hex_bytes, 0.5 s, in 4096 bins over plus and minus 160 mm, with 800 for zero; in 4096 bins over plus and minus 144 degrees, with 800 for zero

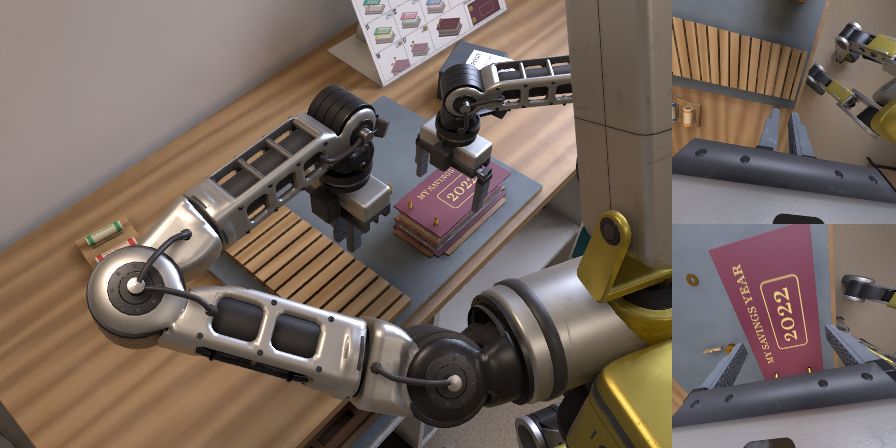R 157 857 789, -1 100 0, 71 1 -70, 110. L -16 706 563, 0 100 0, 71 0 -70, 14. Base. Camera 956, -3 77 64, 100 5 0

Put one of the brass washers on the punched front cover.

C18B4A6408037FF8B9000800800800800800800DF1800800800
